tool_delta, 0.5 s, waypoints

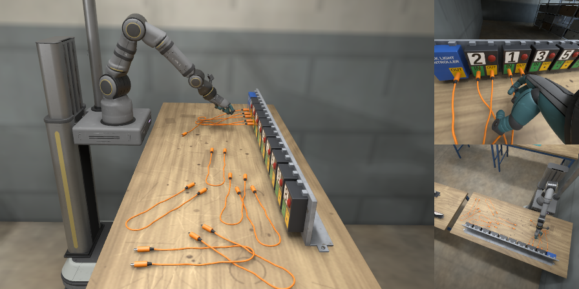R 50 490 1507, 17 80 58, 84 19 -52, 24, tips 13 14 91, 13 65 92, 5 36 62. Base. Camera 1422, 1 40 92, 100 -3 0

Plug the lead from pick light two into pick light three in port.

R477485488536489444499t500500500i500500500m500500500 B500500500
